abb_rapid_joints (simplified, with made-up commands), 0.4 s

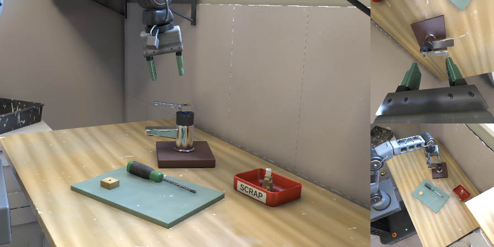R joints -9 20 84 0 64 120, 571 81 1084, 21 3 -98, -91 37 -18, 56. Torso joints 468. Camera 154 -977 1244, 39 89 -25, 92 -40 2
MoveAbsJ [-9.0,20.3,83.5,-0.1,63.9,120.4], v10, fine, tool0;
g_MoveTo 56.5;
Set_torso [467.9];

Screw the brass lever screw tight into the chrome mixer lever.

MoveAbsJ [-8.8,16.8,87.1,0.4,61.7,110.5], v40, fine, tool0;
